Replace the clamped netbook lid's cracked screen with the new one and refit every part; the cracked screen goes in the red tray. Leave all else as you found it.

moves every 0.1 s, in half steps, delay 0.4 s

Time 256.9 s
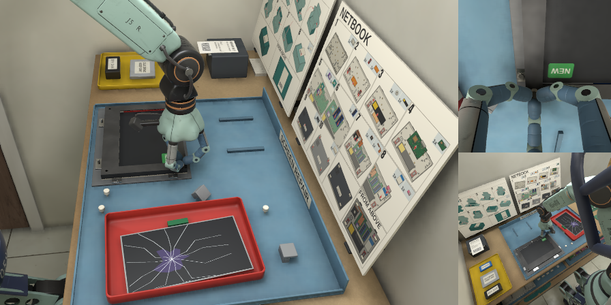C540 R485659426500600500534500594006t500488632i510506632m492504632e426540399

hold
hold
hold
hold
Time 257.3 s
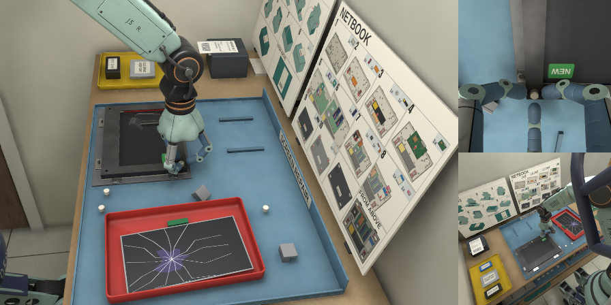C540 R485659426500600500534500594024t500480632i517510632m484509632e426540399

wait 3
R499488498
R503464496
R527456483
R567470459
R596486441
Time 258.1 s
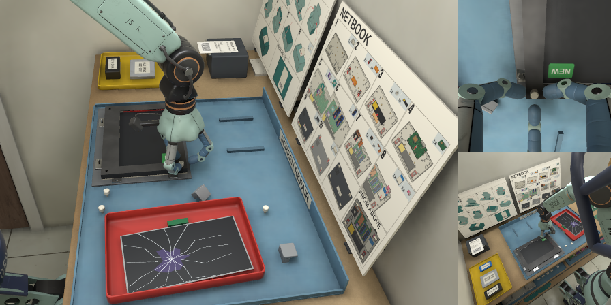C540 R485659426500600500534500594026t500479632i518511632m482510632e426540399

R606496434
R607500431500502500500
R605502432
R604508435
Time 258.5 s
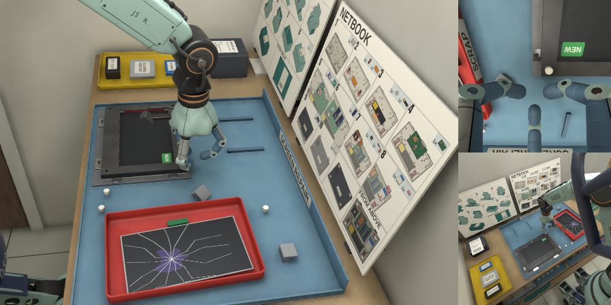C540 R495652420500600500534500594026t500479632i518511632m482510632e426539397

R598518440
R573530454
R535542476
R509538496
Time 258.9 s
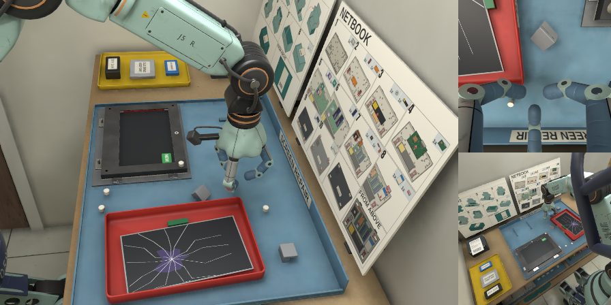C540 R518651405499600500535500594026t500479632i518511632m482510632e440549393

hold
hold
R498500501
hold
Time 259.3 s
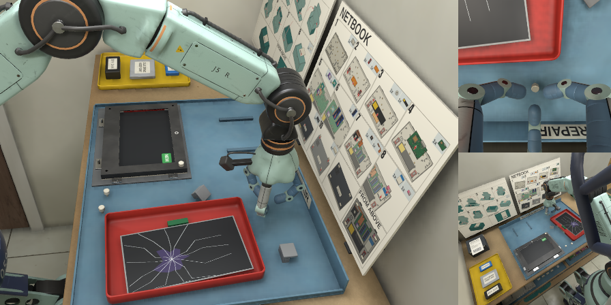C540 R530657397499600500535500594026t500479632i518511632m482510632e451560390

R500504500t500506500i496497500m504498500
R500512500
R498516501m504498500
Rt500504500i496498500m504498500
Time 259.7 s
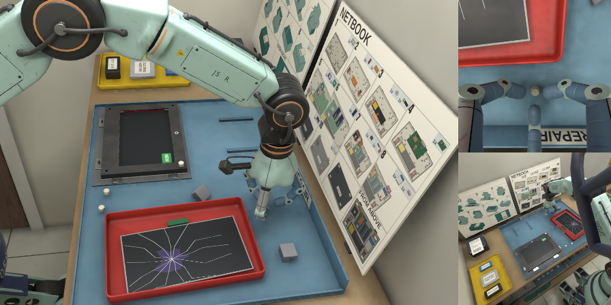C540 R530660398500600500535500594026t500479632i518511632m482510632e452561390

Rt500503500i496498500m504498500
Rt500503500i496498500m504497500
Rt500504500i496498500m504497500
Rt500504500i496498500m504497500
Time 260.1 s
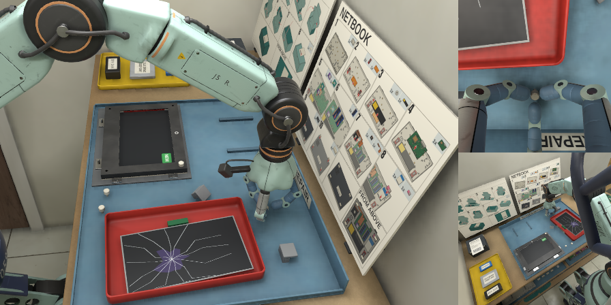C540 R530662398500600500535500594017t500484632i514508632m485509632e452562390

Rt500499500i499499500m501500500
Rt500501498i497498497m503498497
Rt500502497i496497496m505497496
Rt500504498i495497497
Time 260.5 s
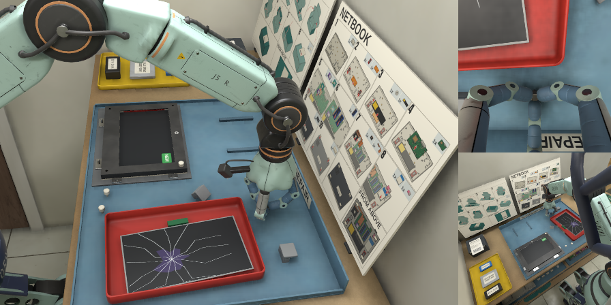C540 R530662398500600500535500594008t500488633i510506633m490506633e452562390

R500498500
R502490499t500504498i495497497m505497497
R500476500t500505497i494497496m506497496
R497460504i494496495m506496496
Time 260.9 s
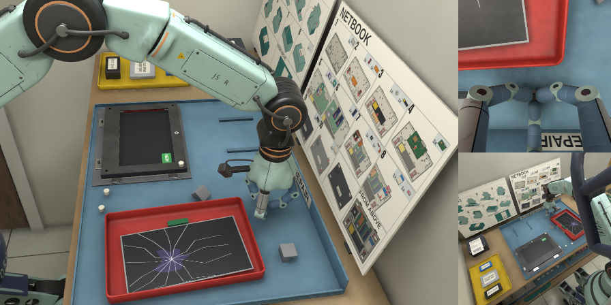C540 R530662398500600500535500594007t500488632i509505632m490505632e452562390

R483456524
R461464558
R446478586
R438490598
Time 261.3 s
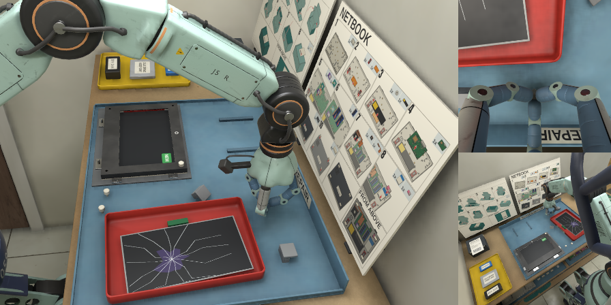C540 R530658398500600500535500594006t500489632i509505633m491505632e452561390

R437498599
R435500600
R435500600
R435498600
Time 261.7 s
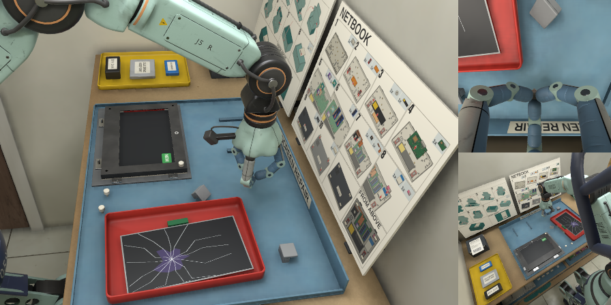C540 R521651411500600500535500594006t500489632i509505633m491505632e445554394

R435500600
R435500600
R434500598
R435500600
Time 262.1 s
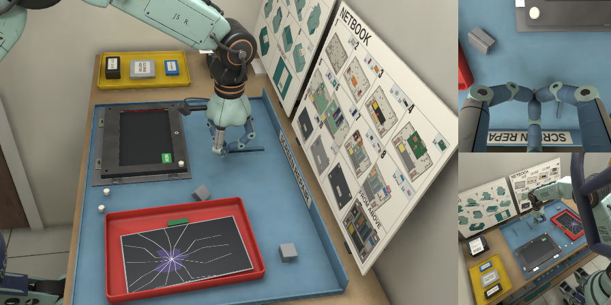C540 R507651433500600499535501594006t500489632i509505633m491505632e438549402

R437500599503498501500
R437500599
R436500597
R438500594
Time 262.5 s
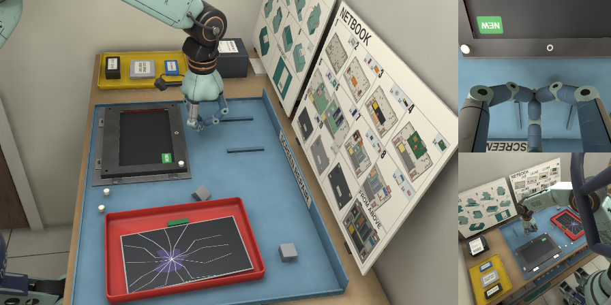C540 R493651455500600499535501594006t500489632i509505633m491505632e432547410

R451510574
R473526542
R491528513
R499514503
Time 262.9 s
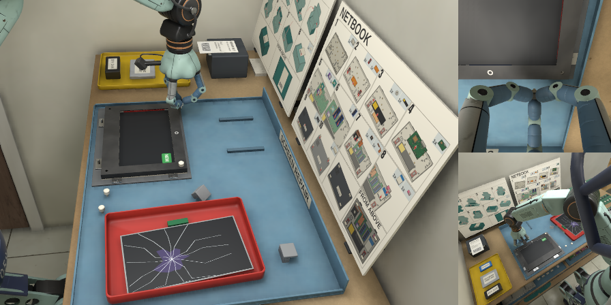C540 R481651474500600500534500594006t500489632i509505632m491505632e428548418

hold
hold
hold
R501502497
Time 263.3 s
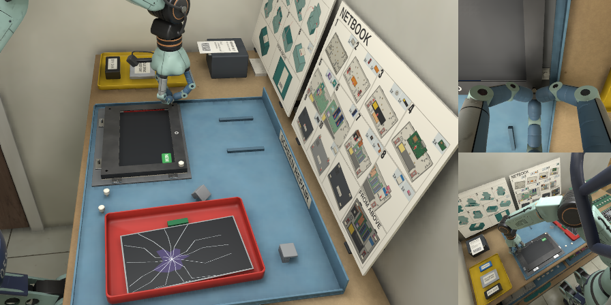C540 R474656484500600500534500594006t500489632i509505632m491505632e427551425

R504504498
R504504498
R502504499
R500504500
R501504502
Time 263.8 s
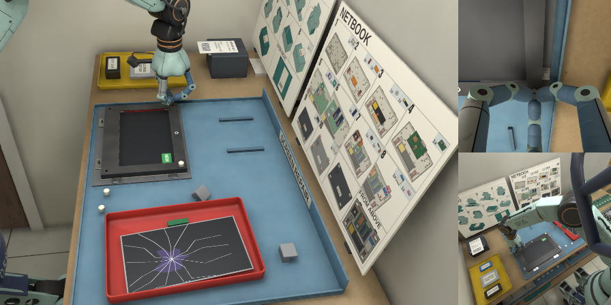C540 R474656484500600500534500594006t500489632i509505632m491505632e427552425

R500504500
R500504500
hold
R500504500
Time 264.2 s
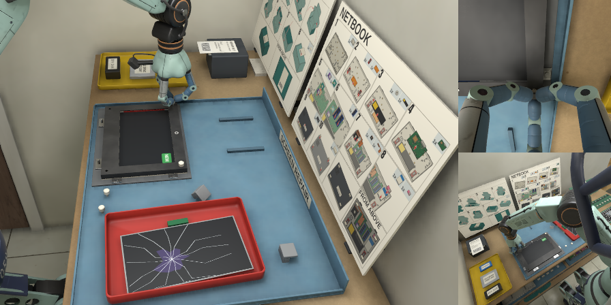C540 R475657484500600500534500594006t500489632i509505632m491505632e427552425

hold
hold
hold
R500504500t500511492i487492489m512491490
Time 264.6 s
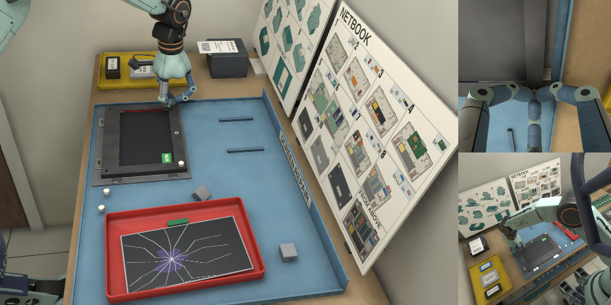C540 R475657484500600500534500594006t500489632i509505632m491505632e428552425

R500508500t500518486i479487479m521487480
R500508500t500521481i475485471m525485472
R500510500
R500514500m525484472
R500516500
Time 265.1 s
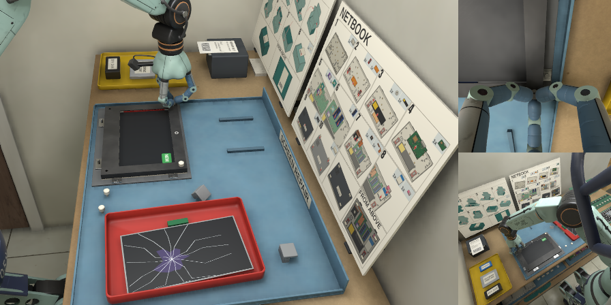C540 R475658484500600500534500594006t500489632i509505632m490505632e428552425

R500516500
R500518500
R500510500t500521483i474485472m526485472
R500504500
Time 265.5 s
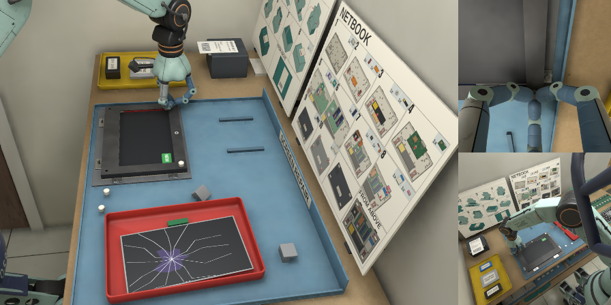C540 R475659484500600500534500594006t500489632i509505632m490506632e428553425

R500502500
hold
hold
R500502500t500511492i485491487m515491487
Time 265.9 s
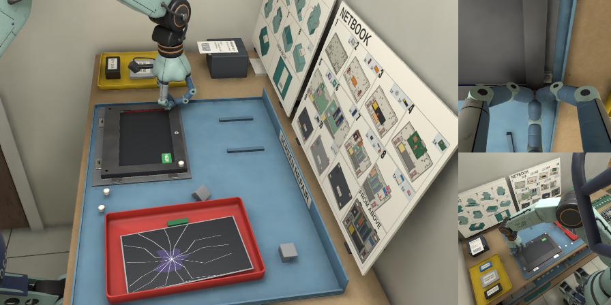C540 R475659484500600500534500594006t500489632i509506632m490506632e428553426

R500500500t500499500i499500500m501500500
Rt500498500i502501500m498501500
Rt500495500i504502500m496502500
Rt500490500i509505500m491505500
R500498500
R500480500
R498462492m498501500
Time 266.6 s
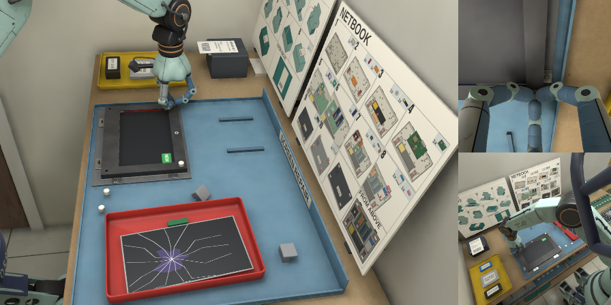C540 R475659484500600500534500594007t500488632i510506633m490506632e428553425

R489462459
R479472424
R473484402
R471494394
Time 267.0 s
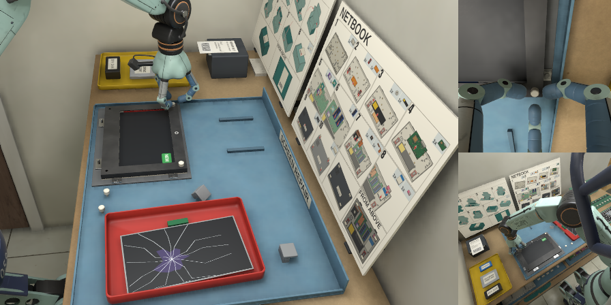C540 R475657484500600500534500594025t500479632i517510633m482510633e428552425

R471500392
R470500390
R470500390
R469500389
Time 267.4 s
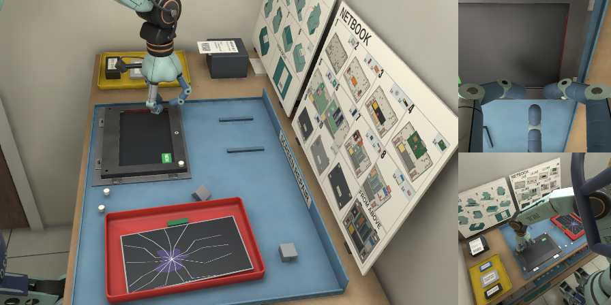C540 R470651467500600501534499594026t500479632i518511633m482511633e422543414

R470500390498502501500
R472500389
R472498389
R470498390497500499500
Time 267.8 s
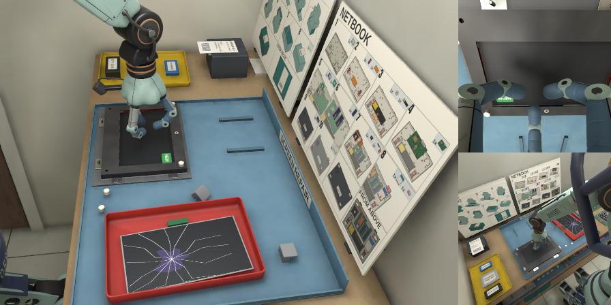C540 R463651443500600501534499594026t500479632i518511633m482511633e414534400

R470500390
R471502392
R476516403
R480530421
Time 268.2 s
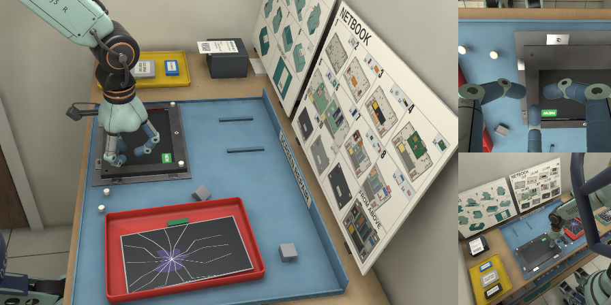C540 R456651419500600501535499594026t500479632i518511633m482511633e404528389

R489538454
R497538484
R501526497
hold
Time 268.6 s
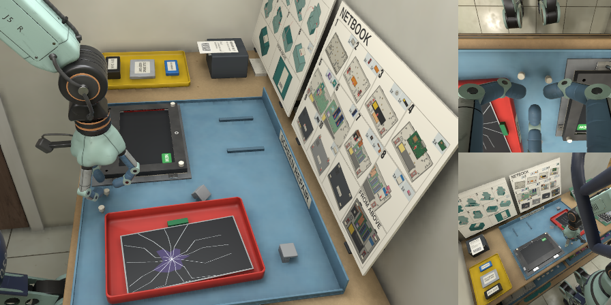C540 R450654397501600501535499594026t500479632i518511633m482511633e394525384

hold
hold
R498508501t500506500i496497500m504497500
R498516501498502501500
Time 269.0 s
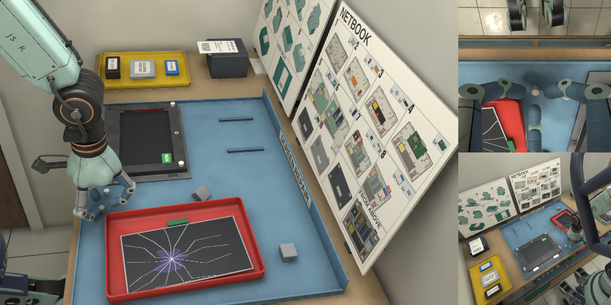C540 R449660393500600501535499594026t500479632i518511633m482511633e399527385

R498512501i496497500m504497500
R500504500500500500500t500504500i495497500m505498500
Rt500503500i495498500m505498500
R500500500t500504500i495498500m505498500
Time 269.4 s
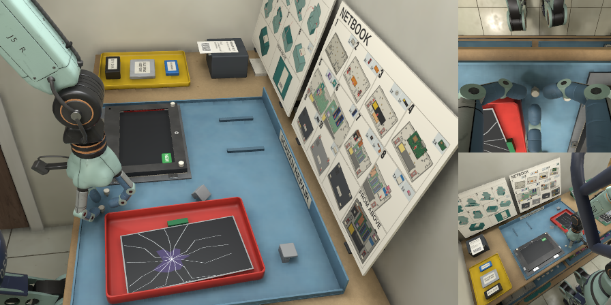C540 R449661393500600500535500594022t500482632i517510633m483510633e400527386

Rt500504500i495497500m504497500
Rt500504500i495497500m504497500
Rt500500499i498498498m502498498
Rt500502497i496497495m505497495
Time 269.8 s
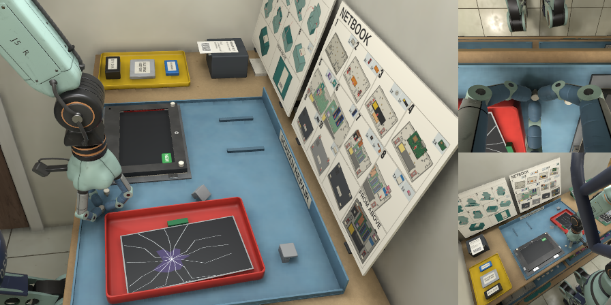C540 R448662393500600500535500594011t500487632i511507633m489507633e401527386

hold
R500500500m504498497
R500494500t500503498
R500484500t500504498i495497497m505498497
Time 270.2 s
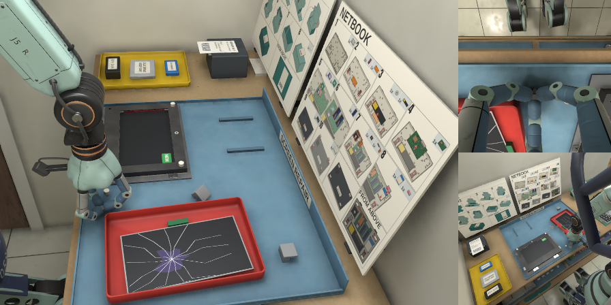C540 R448662393500600500535500594007t500488633i509505633m490505633e401527386

R501468502i494497496m505497496
R498458510
R492460544
R487468579
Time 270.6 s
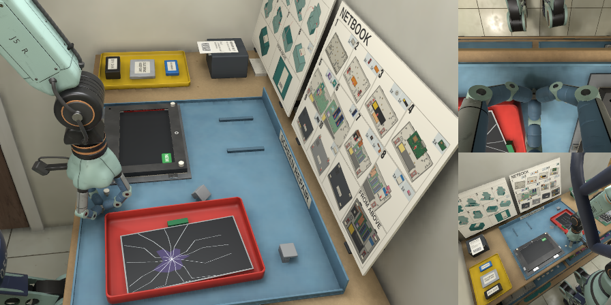C540 R448661393500600500535500594007t500488632i509505632m491505632e401527386

R484480601
R481494609
R482500615503498501500t500505497m506497496
R481502613
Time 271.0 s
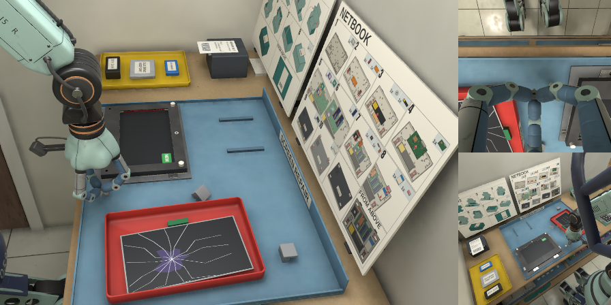C540 R447653400500600499535500594006t500488632i509505632m491505632e393525384

R479502614
R479502614
R481502613
R481502613
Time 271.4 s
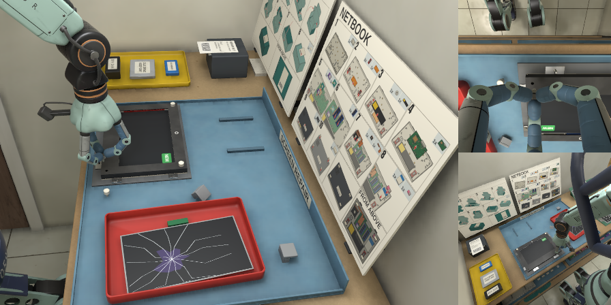C540 R444651423500600499534501594006t500488632i509505632m491505632e396526385

R481502613
R479504614
R481504609
R484506596
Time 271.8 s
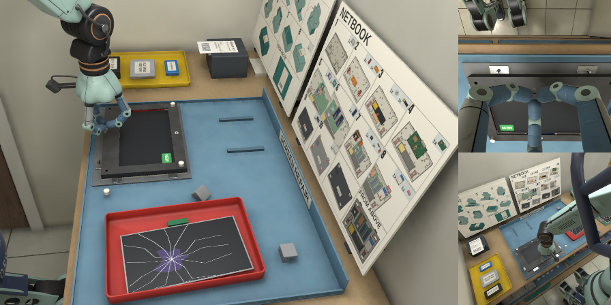C540 R440651444500600499534501594006t500488632i509505632m491505632e403529394

R490518562
R496530529
R499522507
hold
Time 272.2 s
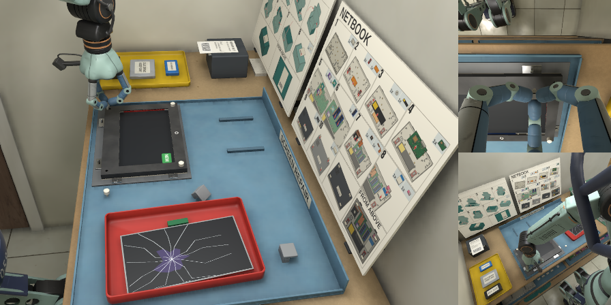C540 R437651468500600499535501594006t500488632i509506632m491505632e408534408

hold
hold
R503504501
R503508501
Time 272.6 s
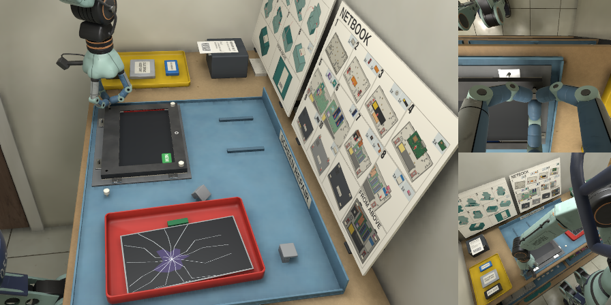C540 R435656477500600499534501594006t500488632i509506632m491505632e410537416

hold
R500504500
R502504499
R502504499
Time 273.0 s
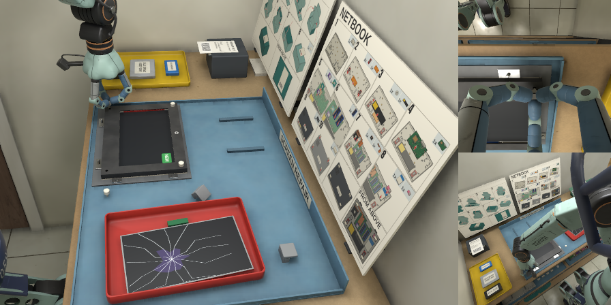C540 R435656477500600500534500594006t500488632i509506632m491505632e410537416

R500504500
R500504500
R500504500
R500504500
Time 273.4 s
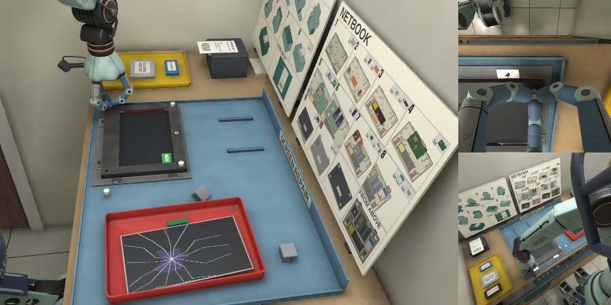C540 R436657477500600500534500594006t500488632i509506632m491505632e411538416

R500504500
hold
hold
R500506500t500510493i487492490m513492490
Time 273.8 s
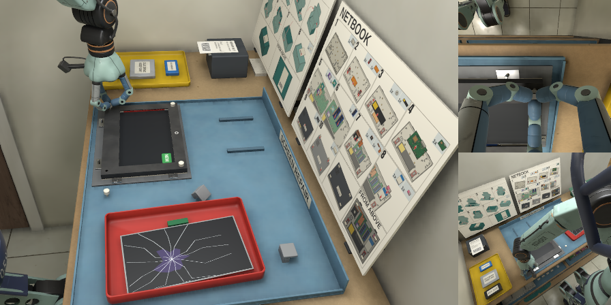C540 R436658477500600500534500594006t500488632i509506632m491505632e411538417

R500508500t500517487i479487480m521488480
R500510500t500520482i475485473m525485473
R500512500
R500514500
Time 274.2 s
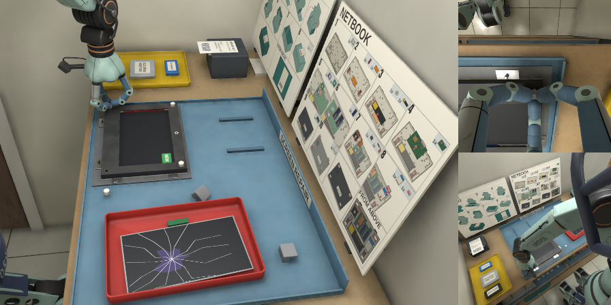C540 R436658477500600500534500594006t500488632i509506632m491505632e411538417

R500516500
R502518499
R502520499t500520483i474485472m525485472
R502512499
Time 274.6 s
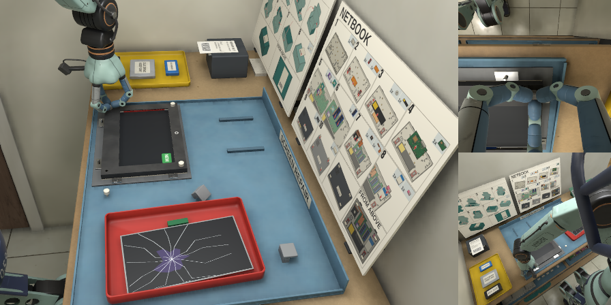C540 R436659477500600500534500594006t500489632i509506632m491506632e411539417

R502504499
R502502499
hold
hold
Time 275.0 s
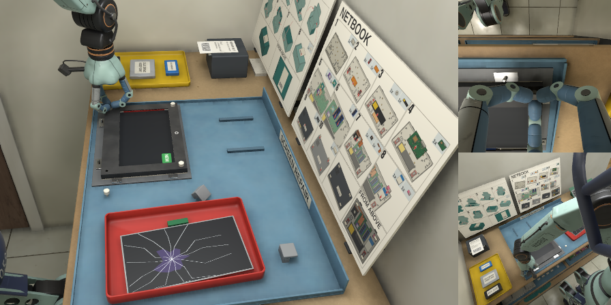C540 R436660477501600500534500594007t500489631i510506632m491506632e412539418

Rt500511493i485491488m515491488
R502502499t500500499i499500500m501500500
Rt500498500i502501500m498501500
Rt500496500i504502500m496502500
Rt500490500i509505500m491505500
R500496500t500492501i509506501
R500478500i506504501m494503501
